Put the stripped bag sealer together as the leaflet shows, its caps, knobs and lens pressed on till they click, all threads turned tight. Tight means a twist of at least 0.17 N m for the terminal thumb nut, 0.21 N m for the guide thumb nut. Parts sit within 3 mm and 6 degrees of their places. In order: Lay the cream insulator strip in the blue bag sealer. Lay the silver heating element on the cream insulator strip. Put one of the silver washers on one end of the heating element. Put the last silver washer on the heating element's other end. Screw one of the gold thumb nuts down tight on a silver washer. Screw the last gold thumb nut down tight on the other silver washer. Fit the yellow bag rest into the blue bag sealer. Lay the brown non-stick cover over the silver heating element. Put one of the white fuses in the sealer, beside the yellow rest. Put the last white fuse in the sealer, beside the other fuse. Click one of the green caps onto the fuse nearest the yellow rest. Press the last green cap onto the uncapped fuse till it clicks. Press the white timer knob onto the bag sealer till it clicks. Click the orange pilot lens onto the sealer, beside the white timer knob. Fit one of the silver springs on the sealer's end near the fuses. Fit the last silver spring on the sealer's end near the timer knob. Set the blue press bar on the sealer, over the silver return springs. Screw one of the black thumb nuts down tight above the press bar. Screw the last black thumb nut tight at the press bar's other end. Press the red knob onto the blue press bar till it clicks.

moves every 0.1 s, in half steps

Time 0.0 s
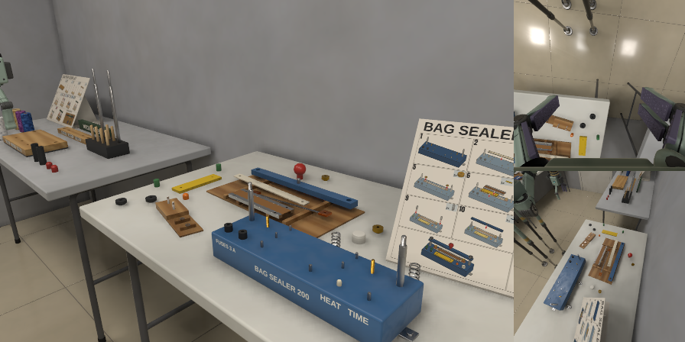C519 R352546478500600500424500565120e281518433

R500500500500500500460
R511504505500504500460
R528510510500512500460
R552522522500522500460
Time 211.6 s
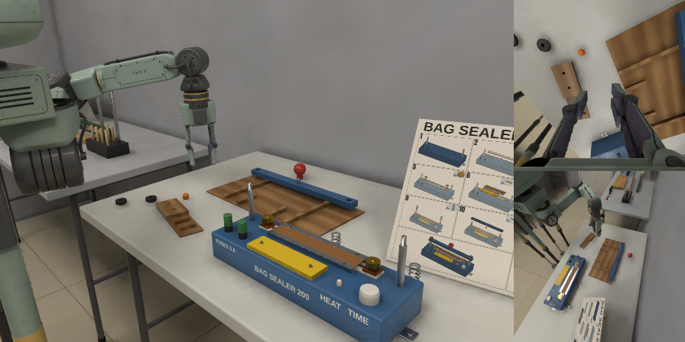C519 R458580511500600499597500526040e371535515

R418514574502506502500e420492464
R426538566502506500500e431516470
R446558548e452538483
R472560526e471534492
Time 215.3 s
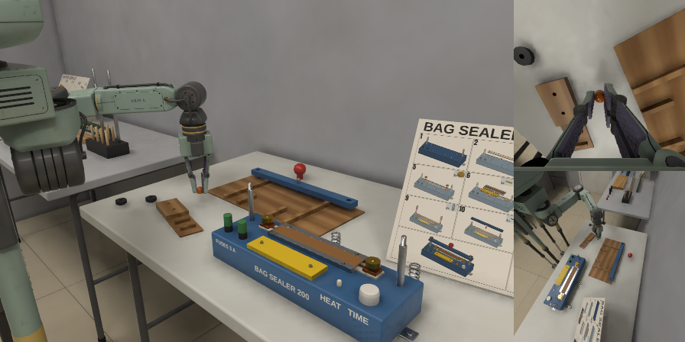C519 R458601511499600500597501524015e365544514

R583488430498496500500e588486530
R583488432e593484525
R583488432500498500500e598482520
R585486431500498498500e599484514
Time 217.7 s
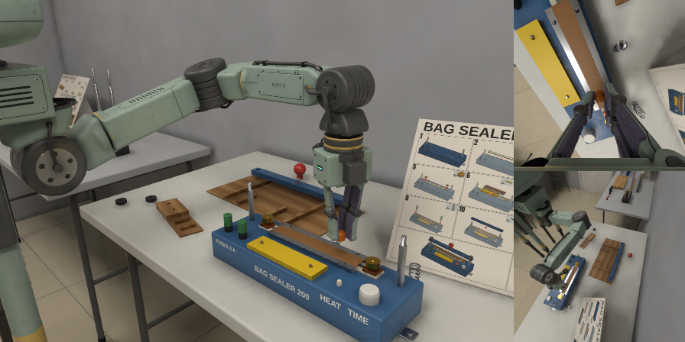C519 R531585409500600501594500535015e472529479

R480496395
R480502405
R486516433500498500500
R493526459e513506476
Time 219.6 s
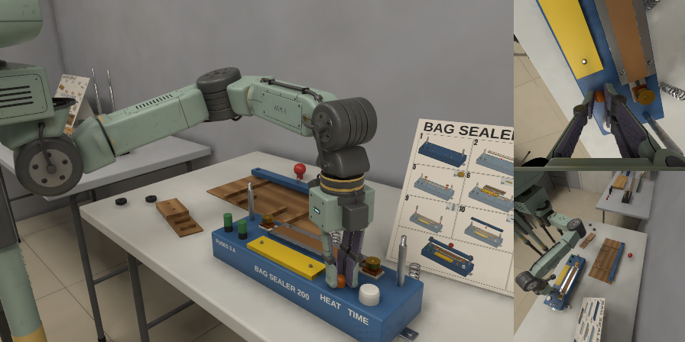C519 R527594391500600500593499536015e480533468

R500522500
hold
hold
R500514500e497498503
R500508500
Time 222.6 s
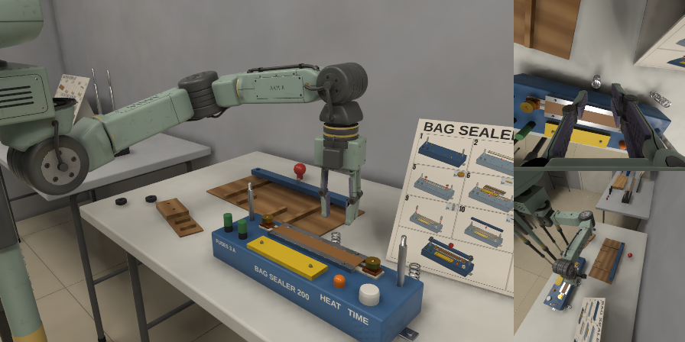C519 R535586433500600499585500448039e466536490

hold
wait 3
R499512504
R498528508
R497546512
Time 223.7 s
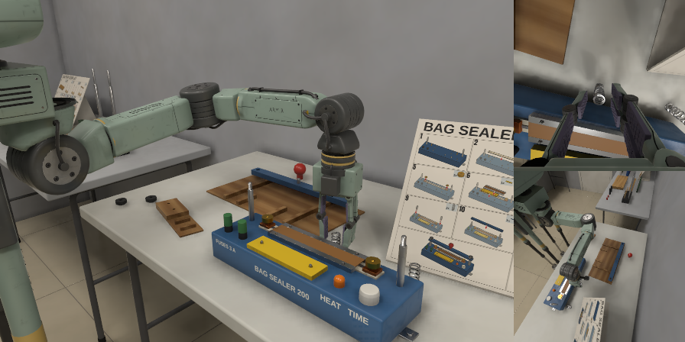C519 R535601435500600500585500448039e465543493

R500528500
hold
hold
R500500500
R500500500500500500471
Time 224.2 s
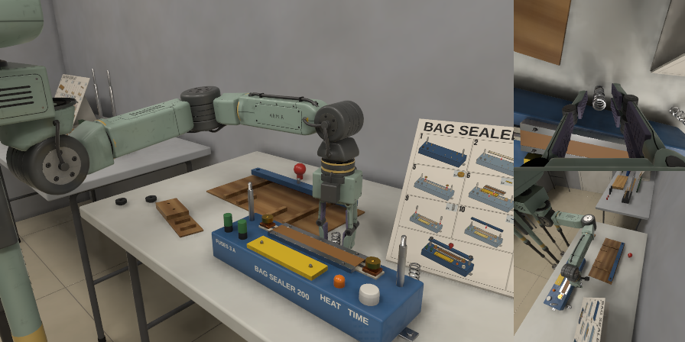C519 R535604435500600500585500448039e465545493

hold
hold
hold
hold
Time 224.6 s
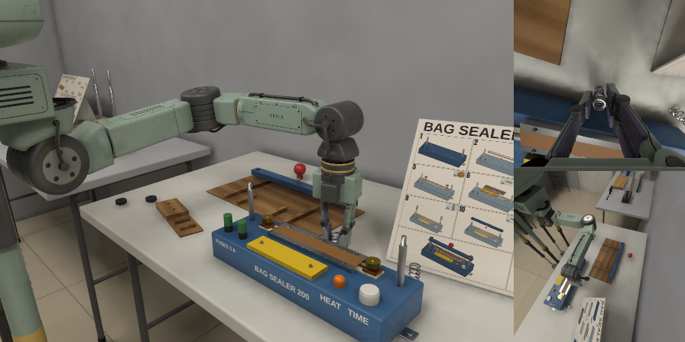C519 R535604435500600500585500448023e465545493

hold
hold
R500500500500500500492
hold
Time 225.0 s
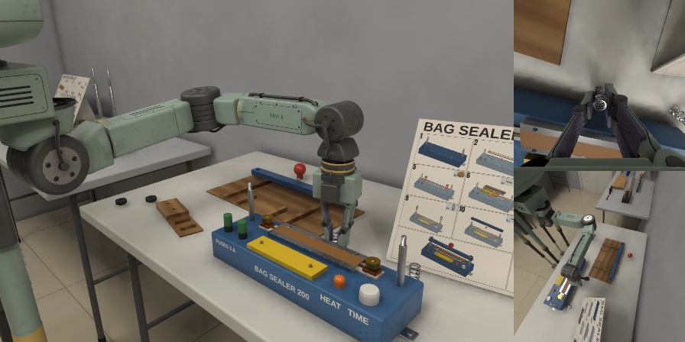C519 R535604435500600500585500448017e465545493

hold
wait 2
R498480500
R493456503
R477428509e481460510
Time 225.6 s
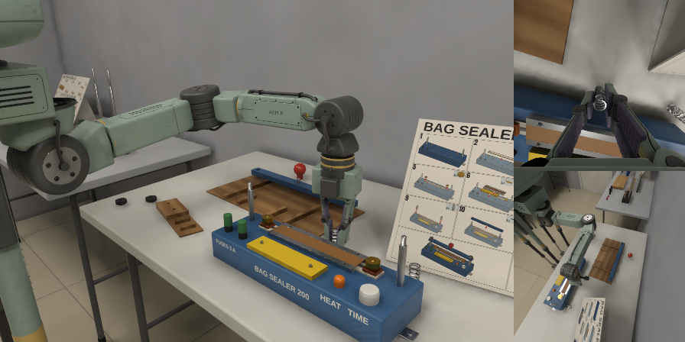C519 R534600435500600500585500448017e465543493

R459414518e467452521
R441414528502502500500e452454532
R425422533e442460538
R418430535500502502500e436468541
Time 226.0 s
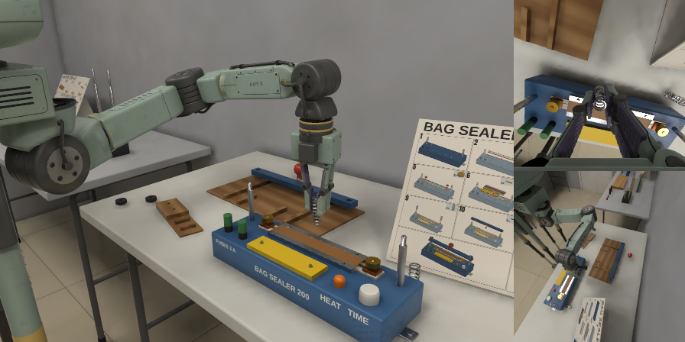C519 R525585439501600500585499447017e455534500

R416432537500502502500e432472540
R416432539e428472537
R416432537500502502500e428470531
R414434536499502504500e426474529
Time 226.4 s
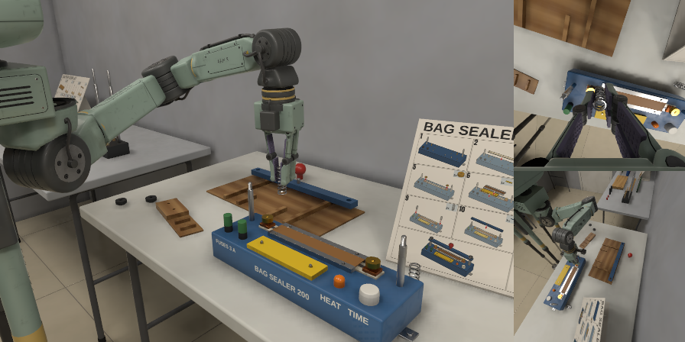C519 R506569448501600500584499446017e441528508

R416442535e429480525
R437470527500502502500
R459498518
R482510508
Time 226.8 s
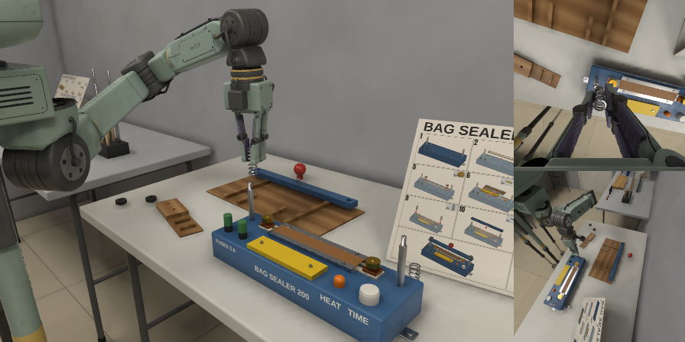C519 R493562453501600500584499445017e429526512

hold
R498500500
hold
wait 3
R500510502
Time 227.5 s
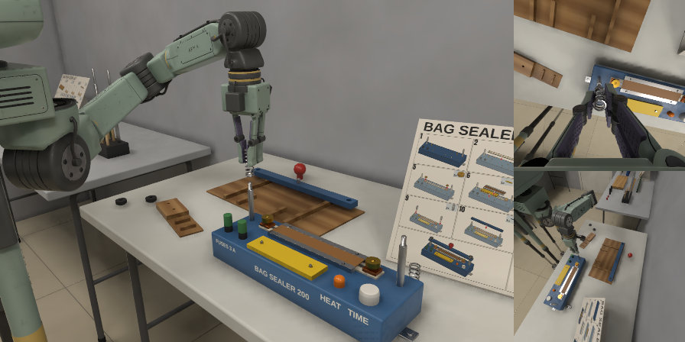C519 R492563454500600500584500445017e428527513

R500520502
R500526502
R500524502
R500524500
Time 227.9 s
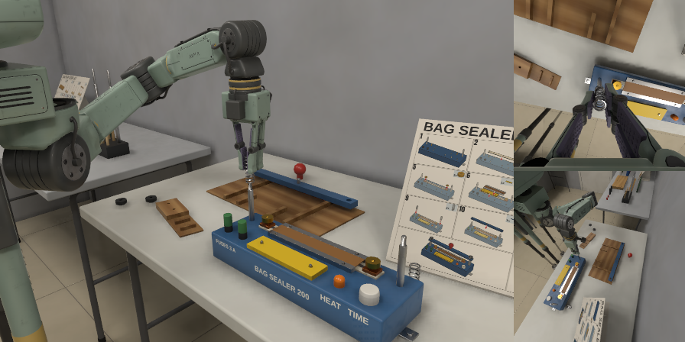C519 R492567454500600500584500445017e428530514

R500524500
R500520500
R500516500e498502502
hold
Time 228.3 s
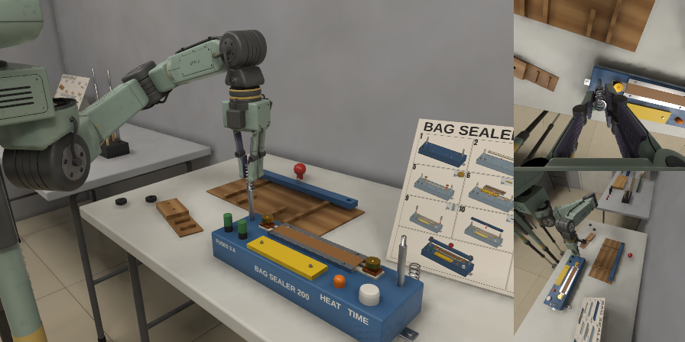C519 R492571454500600500584500445017e428532514

hold
hold
R500514500
R500528500
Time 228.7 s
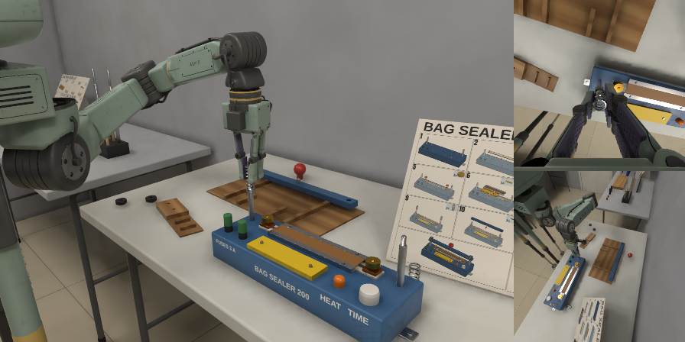C519 R492573454500600500584500445017e428532514

R500544502
R500552502
R500556500e497522505
R500552500
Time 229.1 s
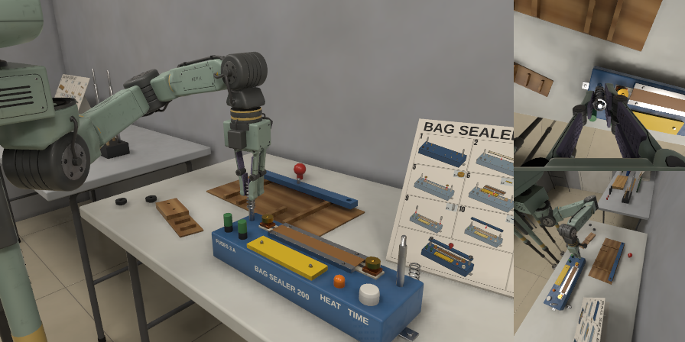C519 R492583454500600500584500445017e427537516

R500540500
R500526500
R500512500
hold
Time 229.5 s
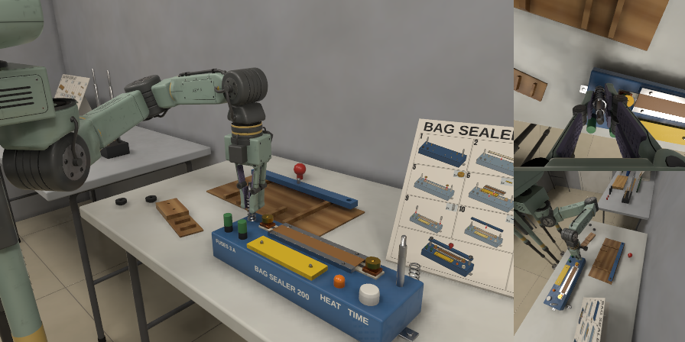C519 R492589454500600500584500445017e427540516

hold
R500500500500500500510
hold
hold
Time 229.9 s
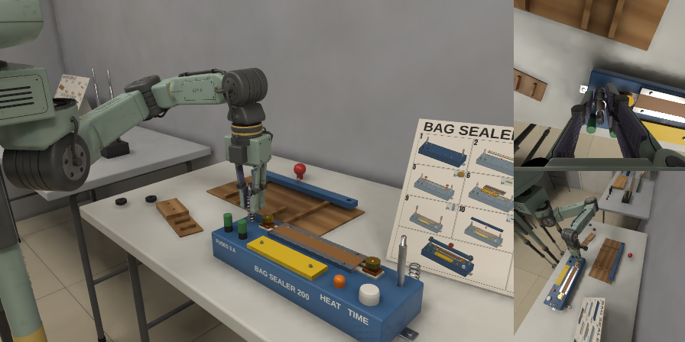C519 R492589454500600500584500445024e427540516

hold
R500496500
R500480500
R500458500
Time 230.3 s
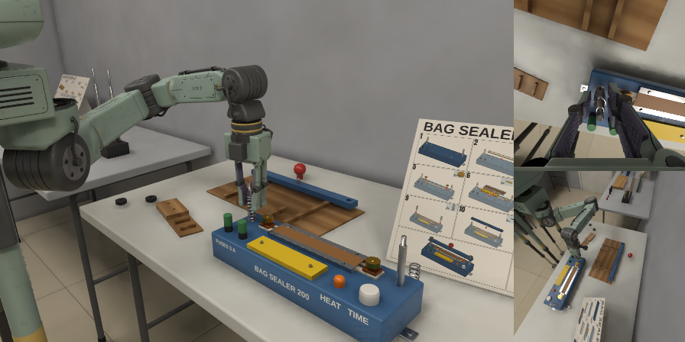C519 R492586454500600500584500445027e427539516

R500428500e502460490
R504406499e507448485
R520402486e526446477
R541418470500502502513e551452466
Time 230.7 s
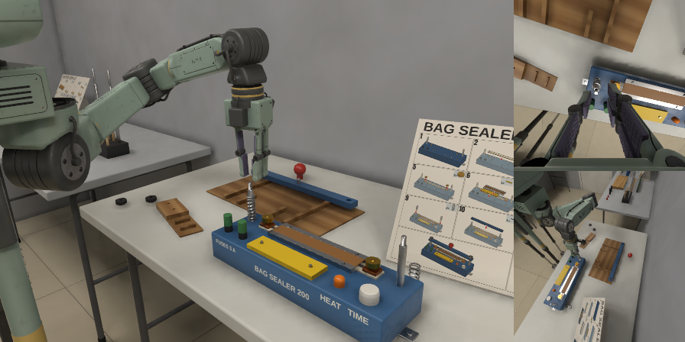C519 R494568452501600500584499445027e429530514

R565458455e573464457
R582494444e587480452
R590518438e591496449
R590526436e590504444
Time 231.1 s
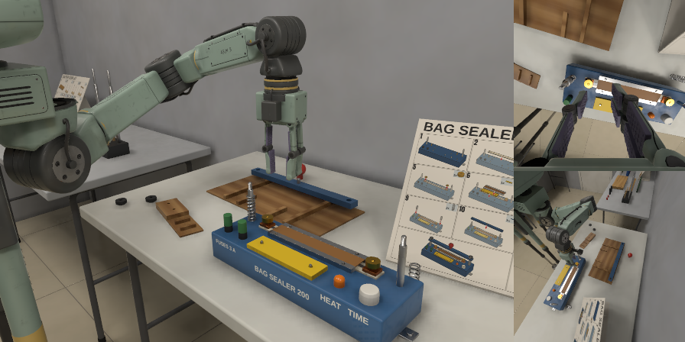C519 R511566441499600500583501444040e446525504

R590528436500502498500e585506441
R592528436e582510436
R592528436e577510431
R590528438e571512428
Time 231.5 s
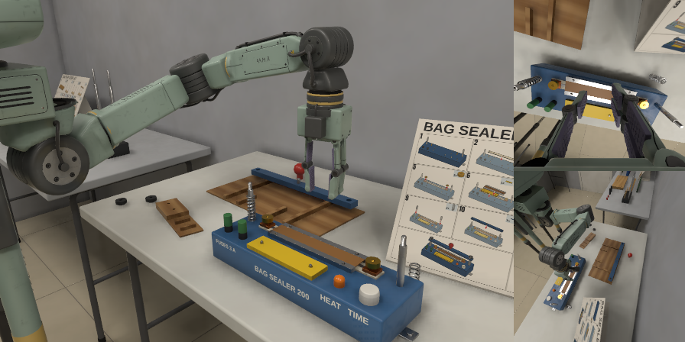C519 R529572428499600500583501444040e463527490

R592528436500502498500e571516421
R592528436e568518415
R594530437e563520410
R592530438e556520404
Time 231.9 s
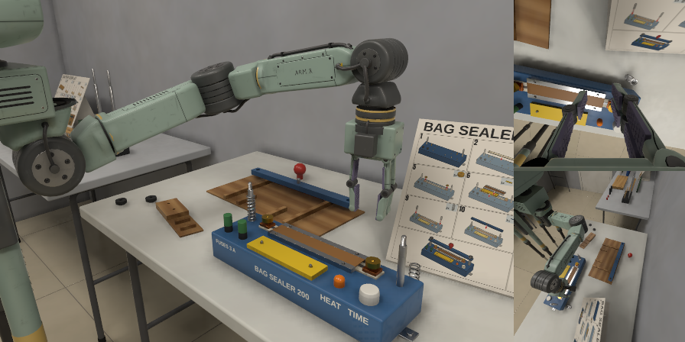C519 R545576417498600500582501443040e477530473

R590534438501502496500e551522399
R583538441e543528399
R563542457e532528421
R536540477e515522460
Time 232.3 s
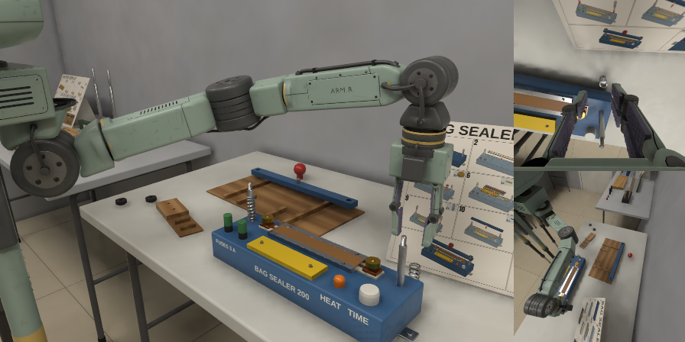C519 R562584404499600500582501442040e486535452

R516528493
hold
hold
R500502500
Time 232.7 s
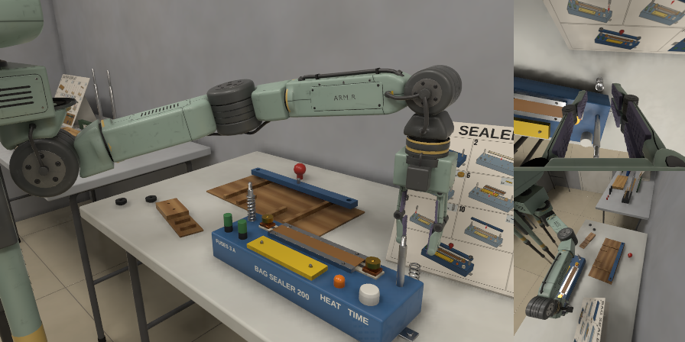C519 R563586404500600500582500442040e486537450

hold
hold
hold
R500512500
R502528500
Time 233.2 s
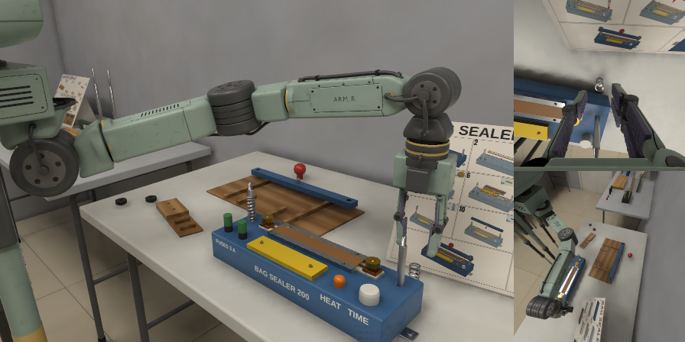C519 R563588404500600500582500442040e487537451

R502546500
R502556500
R500558500
R500554502e503522507
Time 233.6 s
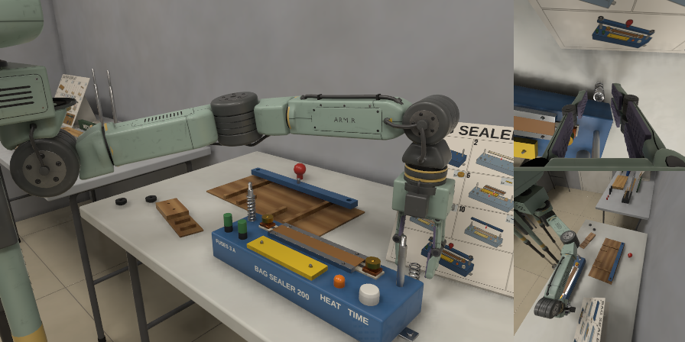C519 R563599404500600500582500442040e487543452

R500542500e501514504
R500526500
R500514500
hold
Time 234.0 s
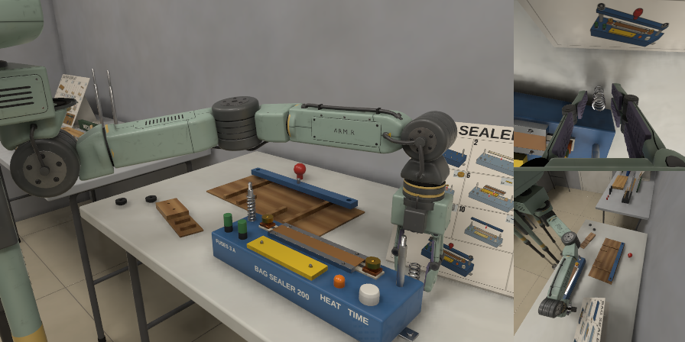C519 R563604404500600500582500442040e487545453

hold
R500498500500500500471
hold
hold
hold
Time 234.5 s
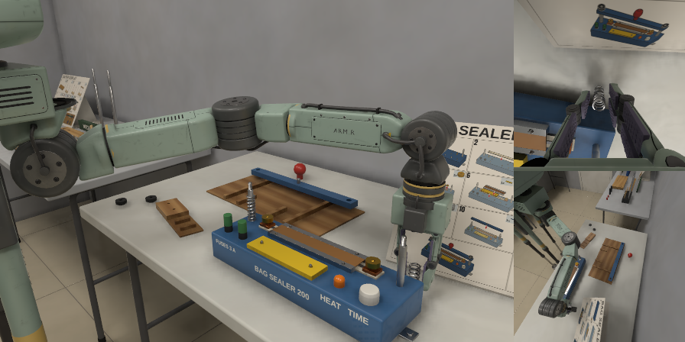C519 R563604404500600500582500442031e487545453

hold
hold
hold
R500500500500500500492
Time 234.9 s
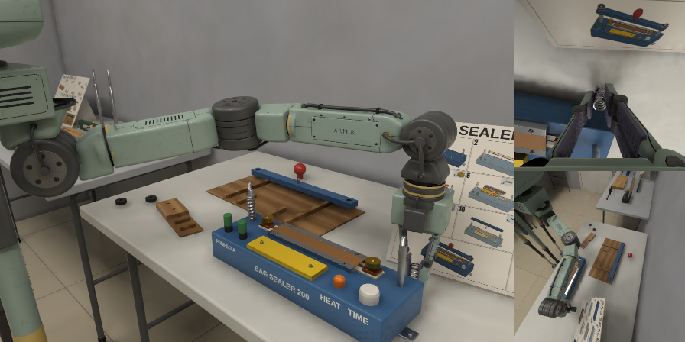C519 R563604404500600500582500442017e487545453

hold
hold
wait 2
R500482500
R500460500
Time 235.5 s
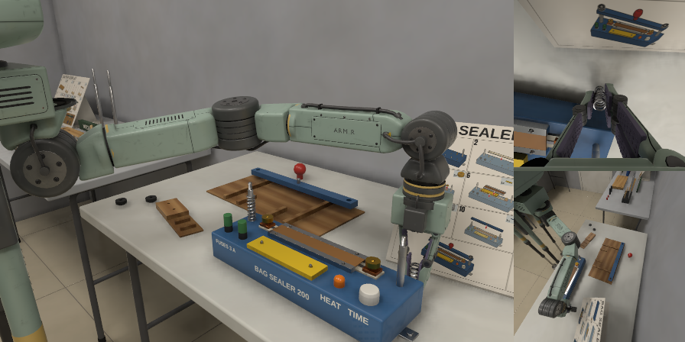C519 R563603404500600500582500442017e487545453

R500428500
R498406498e495452487
R497392495e495442478
R492392490
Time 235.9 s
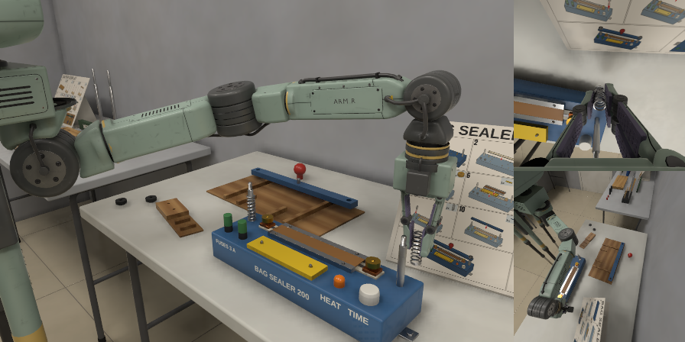C519 R563585404500600500582500442017e486536450

R481400475
R469406462
R456420447e490456481
R453436443e489462483
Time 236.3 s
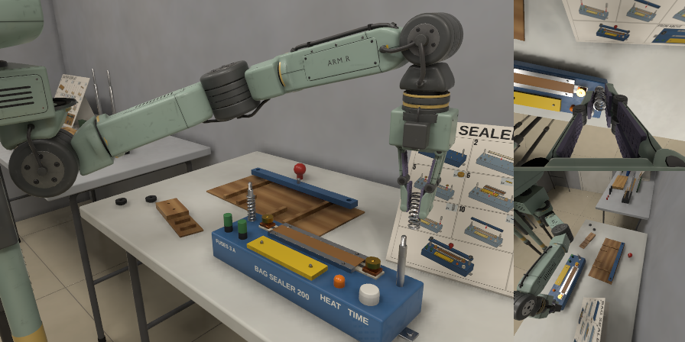C519 R557566397500600500582500442017e485527446

R463470455e493480492
R476496470
R489508487
hold
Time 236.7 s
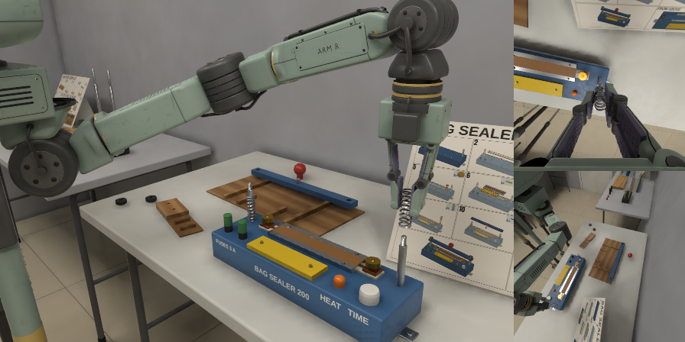C519 R551562390500600501582500442017e484524445

hold
hold
R500502500
hold
hold
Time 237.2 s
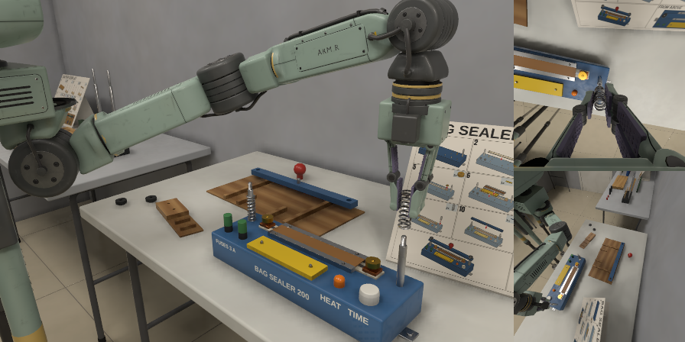C519 R551563390500600500582500442017e484525445

hold
R502510500
R502520500
R502524502
R502524502
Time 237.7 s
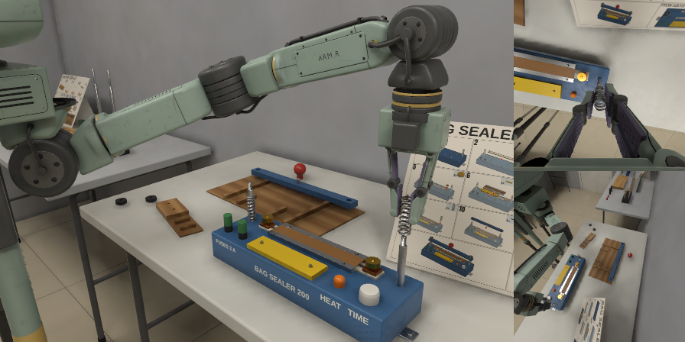C519 R551566390500600500582500442017e484526446

R500524500
R500524498
R500520500
R500514500
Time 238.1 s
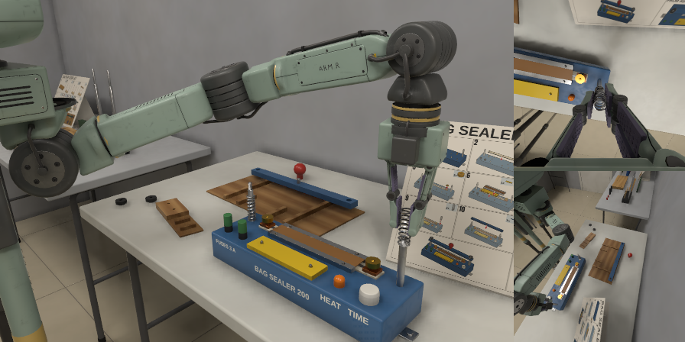C519 R552571390500600500582500442017e485529448

R500508500
hold
hold
hold
R500512500
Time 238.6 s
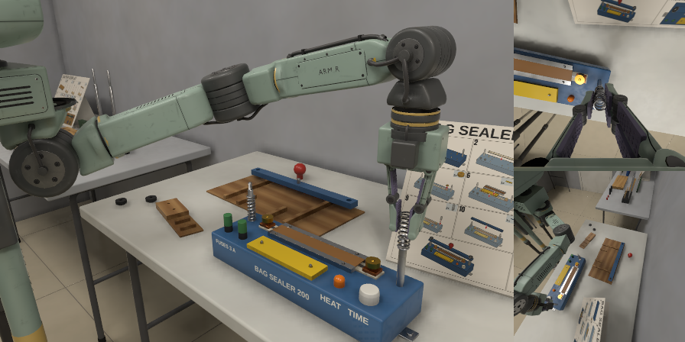C519 R552572390500600500582500442017e485529448

R500528500e500508508
R500546500e502516511
R500552500e504522511
R500556500e503526513
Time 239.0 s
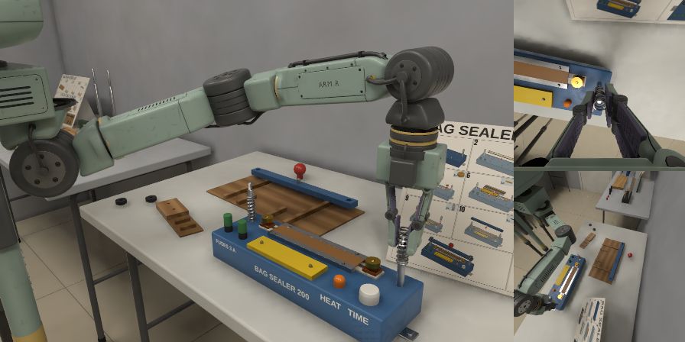C519 R552580390500600501582500442017e486532450

R500552500e501522513
R500540500
R500528500
R500512500
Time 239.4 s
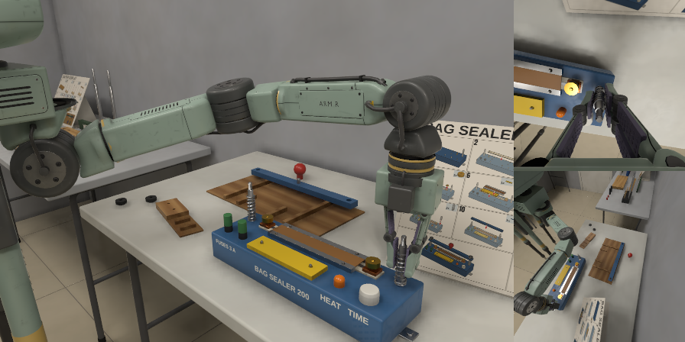C519 R552588390500600500582500442017e486536451

hold
hold
R500500500500498500510
hold
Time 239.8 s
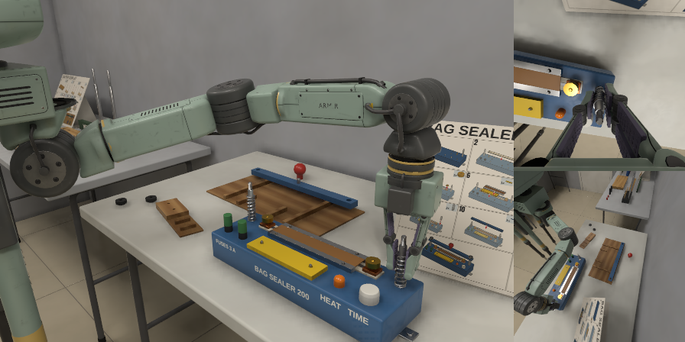C519 R552589390500600500582500443018e486537452

hold
hold
R500496500
R500480500
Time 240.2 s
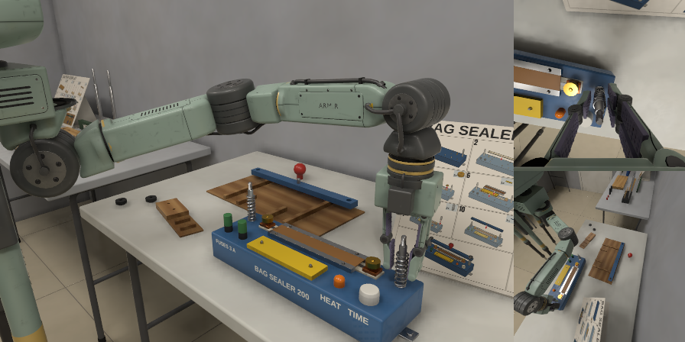C519 R552589390500600500582500443027e486537452

R500456500
R500424500
R499402504e489450483
R494400525500494500500
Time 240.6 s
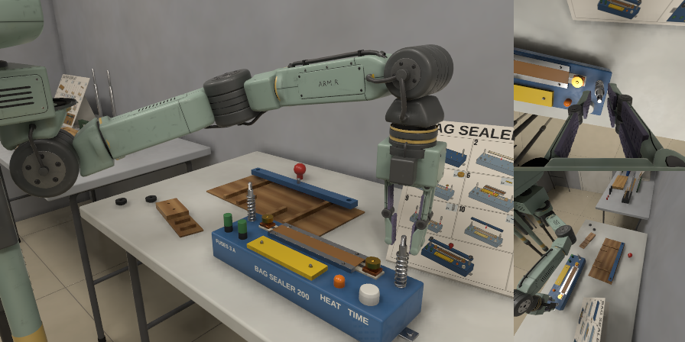C519 R552575390500600500582500443027e485530449

R489416551500486500525
R484456582500476502500
R480492600500472502500e469490585
R480512610500470500500e463496594
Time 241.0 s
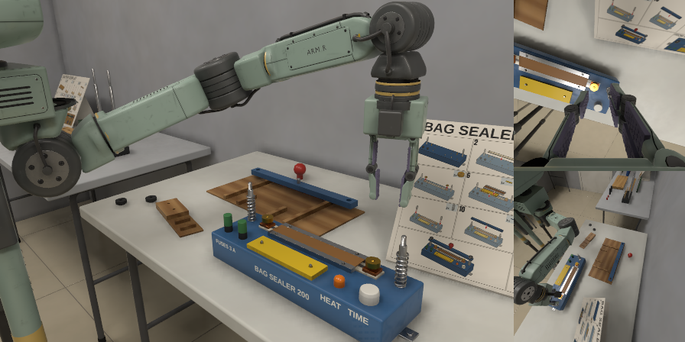C519 R549564405500600500589500455039e480525460

R477516612500468500500e459500591
R478518610500468502500e457506585
R477520612500468502500e453508582
R477520612500468502500e453506574
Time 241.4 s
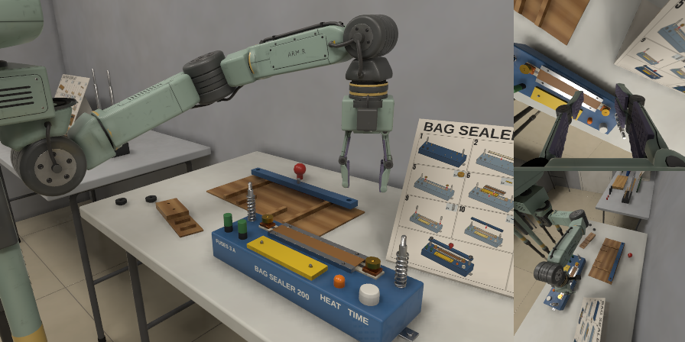C519 R544567428500600500597500477052e471525478

R477518612502468500500e450506569
R478518610502470500500e449506562
R478518608500470502500e451508557
R478518610500470502500e449508552
